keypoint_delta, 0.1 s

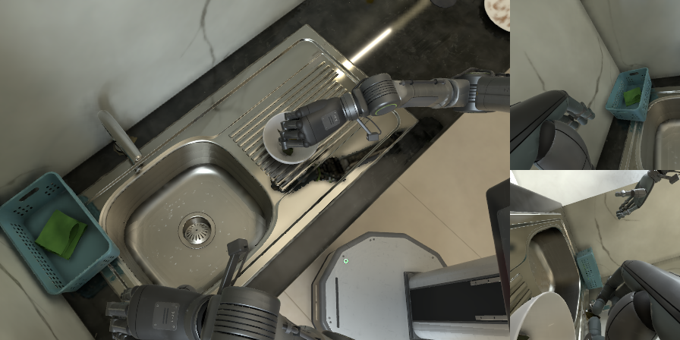R 103 887 424, -67 71 21, -61 -36 -70, 0, tips 21 41 128, 22 64 130, 8 53 77, -12 51 68, -26 49 62. L -123 701 22, -9 100 3, 99 9 -6, 114, tips 18 13 147, 25 -124 148, 5 -124 149, -15 -125 145, -33 -123 122. Camera 1201, 3 94 35, 100 -4 0

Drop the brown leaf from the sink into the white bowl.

R524516511491491507491490507t500501500i500500500m500500501r500499500l501500500 L500500500
